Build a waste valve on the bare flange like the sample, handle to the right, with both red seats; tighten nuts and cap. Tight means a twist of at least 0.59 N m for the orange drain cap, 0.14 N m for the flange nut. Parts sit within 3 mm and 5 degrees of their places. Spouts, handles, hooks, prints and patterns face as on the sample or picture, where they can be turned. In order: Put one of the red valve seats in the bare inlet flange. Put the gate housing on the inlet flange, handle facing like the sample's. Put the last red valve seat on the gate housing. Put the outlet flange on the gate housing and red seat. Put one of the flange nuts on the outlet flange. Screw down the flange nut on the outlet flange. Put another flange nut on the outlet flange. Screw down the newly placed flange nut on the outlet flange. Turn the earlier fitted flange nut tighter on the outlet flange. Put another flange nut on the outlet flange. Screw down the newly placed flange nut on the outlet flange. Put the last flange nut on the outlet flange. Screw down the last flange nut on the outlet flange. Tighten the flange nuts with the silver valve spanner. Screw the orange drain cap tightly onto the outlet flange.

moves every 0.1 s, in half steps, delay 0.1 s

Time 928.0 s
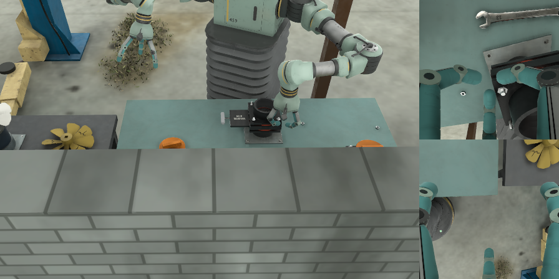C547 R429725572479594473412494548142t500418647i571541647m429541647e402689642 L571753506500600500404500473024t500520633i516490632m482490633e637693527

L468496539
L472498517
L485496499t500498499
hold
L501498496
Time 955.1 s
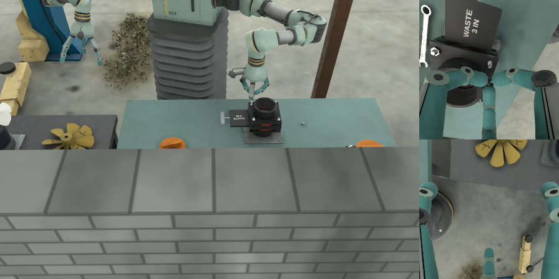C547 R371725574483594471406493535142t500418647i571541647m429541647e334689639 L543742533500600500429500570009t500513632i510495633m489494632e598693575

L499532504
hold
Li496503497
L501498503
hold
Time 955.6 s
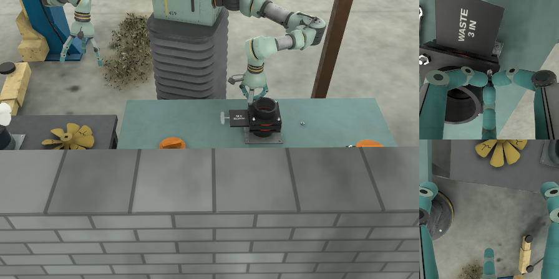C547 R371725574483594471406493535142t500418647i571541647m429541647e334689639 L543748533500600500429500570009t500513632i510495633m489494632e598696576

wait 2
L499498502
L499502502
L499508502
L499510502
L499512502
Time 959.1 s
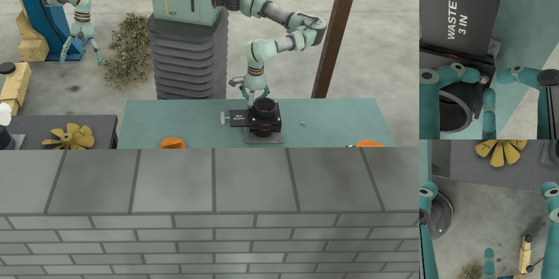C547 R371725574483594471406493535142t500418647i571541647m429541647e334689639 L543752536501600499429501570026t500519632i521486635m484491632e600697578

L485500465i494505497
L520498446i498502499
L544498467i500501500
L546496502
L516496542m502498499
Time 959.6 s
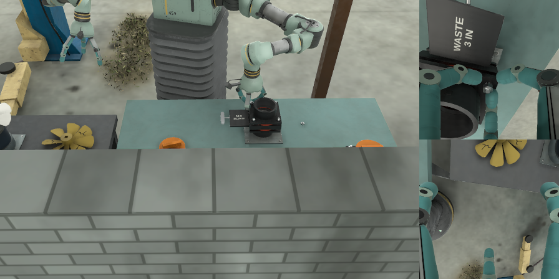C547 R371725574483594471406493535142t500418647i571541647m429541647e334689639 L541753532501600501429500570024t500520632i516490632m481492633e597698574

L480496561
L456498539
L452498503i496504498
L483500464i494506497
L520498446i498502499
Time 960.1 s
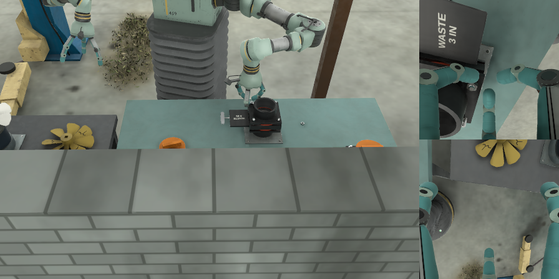C547 R372725574482594471406493535142t500418647i571541647m429541647e334689639 L539753538501600500429500570025t500519632i519489633m483490632e598698575

L546498468
L548496503i500499500m502498500
L516498542m503498500
L480498561
L456498539
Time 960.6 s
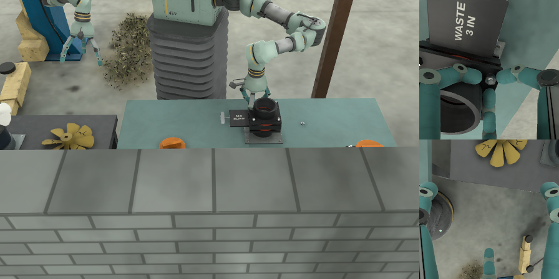C547 R372725574483594471406493535142t500418647i571541647m429541647e334689639 L544753534500600500429500570024t500519632i518490633m483491632e599697577

L454498504
L483498466i494507498
L520496446i498503499
L546498468i500501500
L548498503m501497500
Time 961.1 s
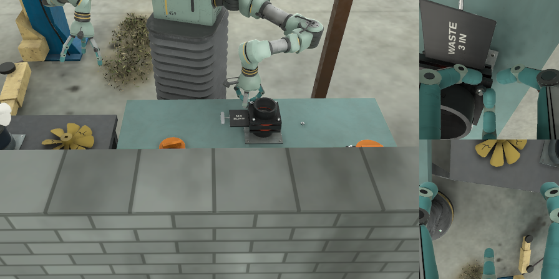C547 R371725574483594471406493535142t500418647i571541647m429541647e334689639 L539752534501600501429500570022t500520632i516491632m482493632e596698574

L516498542m502497500
L480498561i500499500
L456498539
L452498503i496504498
L483500466i494506497
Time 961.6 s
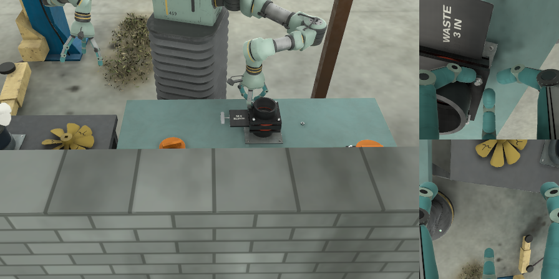C547 R372725574482594471406493535142t500418647i571541647m429541647e334689639 L541752538500600500429501570028t500519632i522485635m483490633e599697577

L521496444i498502499
L546498468
L548498503
L516498542
L480498561
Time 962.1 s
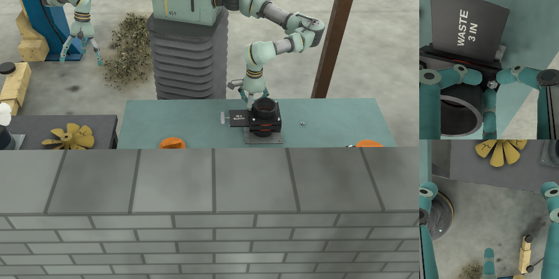C547 R371725574483594471406493535142t500418647i571541647m429541647e334689639 L543752532501600500429500570023t500519632i516490632m482490633e598697576

L456498539
L453498506
L483498466i494506498
L518496445i498502499
L533498463
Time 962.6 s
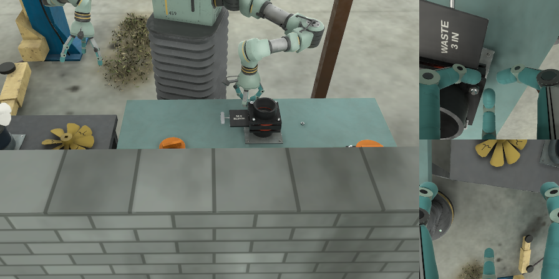C547 R371725574483594471406493535142t500418647i571541647m429541647e334689639 L538752536501600500429500570023t500520632i517490633m483490633e597698574

L528498493i501500500
L514498509
L506498513
hold
hold
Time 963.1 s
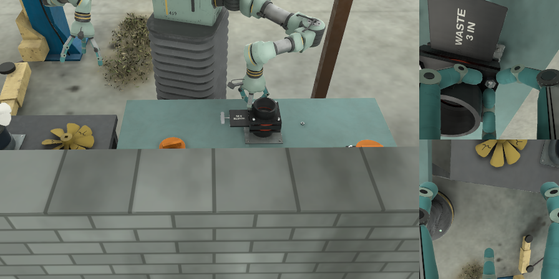C547 R372725574482594471406493535142t500418647i571541647m429541647e334689639 L542753533500600500429500570023t500519632i517491632m483490633e598697575

hold
hold
L513498505
L519498511499500502500
L502498535
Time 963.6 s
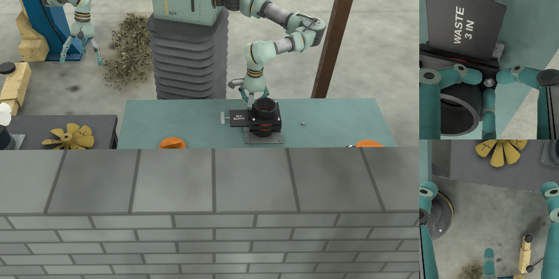C547 R371725574483594471406493535142t500418647i571541647m429541647e334689639 L543753533501600500429500570023t500519632i517491632m483490633e598697576

L475498550
L456498533i498499500
L452500502i495505498
L483500466i494506497
L520498446i498502499
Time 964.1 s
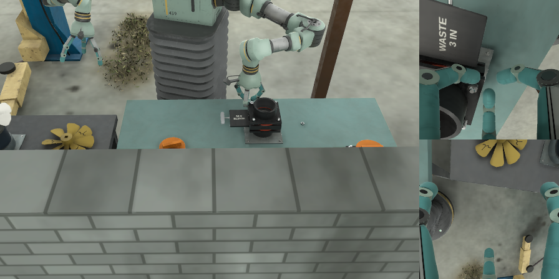C547 R372725574482594471406493535142t500418647i571541647m429541647e334689639 L538753537500600500429500570024t500519632i517489633m483490633e598697576

L546498468
L548498503i501500500
L516498542
L480498561
L456496537i499499500
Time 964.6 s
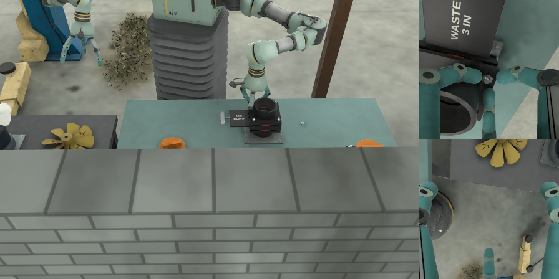C547 R372725574482594471406493535142t500418647i571541647m429541647e334689639 L544753535500600500429500570025t500519632i519489633m483490633e600697578

L452498503i496504499
L483500466i494506498
L520498446i497502499
L546498468i499500500
L548496503
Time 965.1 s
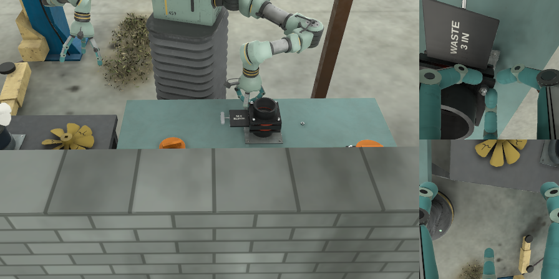C547 R371725574483594471406493535142t500418647i571541647m429541647e334689639 L540753533500600501429499570023t500520632i516491632m480494633e597698574

L516498542i501500500
L480498561
L456498539
L454498504i496505498e468518465
L483500466
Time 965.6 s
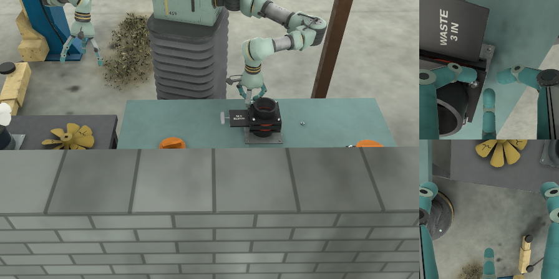C547 R372725574482594471406493535142t500418647i571541647m429541647e334689639 L540753538500600500429500570026t500519632i520488634m483490633e600697577

L520498446
L544498467
L548498503
L517498540i500499500
L480498561
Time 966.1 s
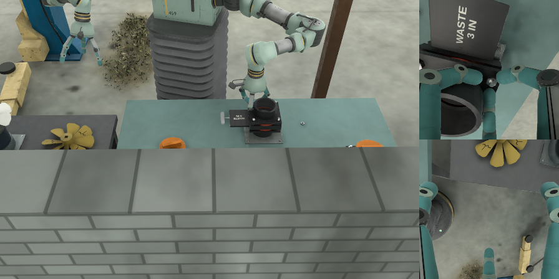C547 R371725574483594471406493535142t500418647i571541647m429541647e334689639 L544753533500600500429500570023t500520632i517491632m483490633e599697576

L456496539
L453498506i497505499
L483500466i495507498
L520498446
L546498468i499500500
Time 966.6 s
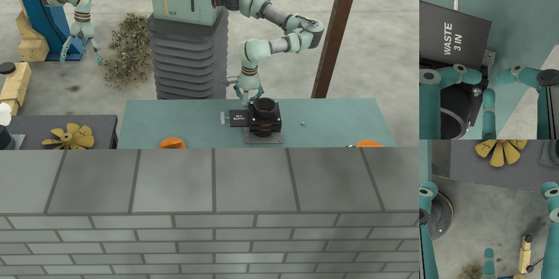C547 R371725574483594471406493535142t500418647i571541647m429541647e334689639 L538753535500600500429500570023t500520632i517490633m483490633e597698574

L548498503
L516498542
L480498561i501500500
L456496539i499500499
L452500503i497505498
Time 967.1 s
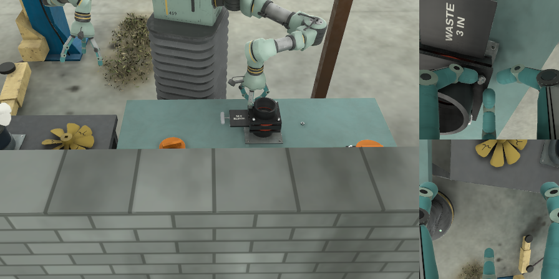C547 R372725574482594471406493535142t500418647i571541647m429541647e334689639 L542752537500600499429501570028t500519632i521484635m483490633e600697578

L482500468i494507497
L518498445i498502499
L532496465
L528498493
L514498509m503498499
